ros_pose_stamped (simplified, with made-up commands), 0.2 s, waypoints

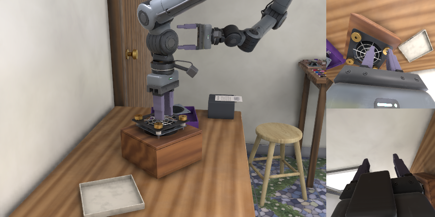R 505 -99 345, 95 33 0, 0 0 -100, 70. L 460 333 178, 0 0 -100, 32 95 0, 35. Base. Camera 219 1211 508, 25 -91 -33, -97 -26 -2
right_pose: {position: {x: 0.5052, y: -0.0993, z: 0.3446}, orientation: {x: -0.575, y: 0.412, z: -0.409, w: 0.577}}
right_gripper: {position: 0.0698}
left_pose: {position: {x: 0.4598, y: 0.3330, z: 0.1782}, orientation: {x: -0.162, y: -0.987, z: 0.001, w: 0.001}}
left_gripper: {position: 0.0352}
base: {forward: 0.0000, left: 0.0000, turn_left: 0.000}

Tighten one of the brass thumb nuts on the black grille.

right_pose: {position: {x: 0.5052, y: -0.0992, z: 0.3451}, orientation: {x: -0.575, y: 0.412, z: -0.409, w: 0.577}}
left_pose: {position: {x: 0.4637, y: 0.3387, z: 0.1783}, orientation: {x: 0.058, y: -0.998, z: 0.001, w: 0.001}}
